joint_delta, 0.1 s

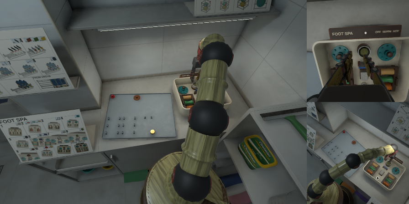R joints 47 42 21 58 0 59 -23, 539 -552 963, 0 0 -100, -41 -91 0, 33. Torso joints 255. Base. Camera 39 143 1738, 50 -32 -81, -54 -84 0

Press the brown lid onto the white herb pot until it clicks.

R460462519542500479539500 B500500500
